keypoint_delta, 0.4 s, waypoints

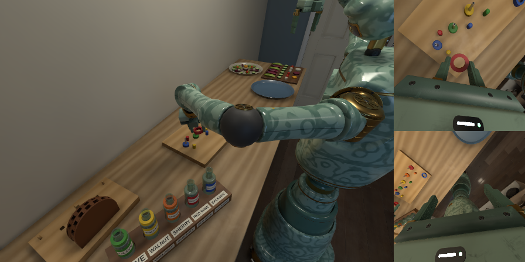R 496 191 1016, 0 100 0, 93 0 36, 110. L -6 504 666, 15 94 31, 99 -13 -8, 40. Base. Camera 653, -1 61 79, 100 2 0

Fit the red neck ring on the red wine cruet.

R500500500500500500500500500 L468469355486500489566493488 B500500500
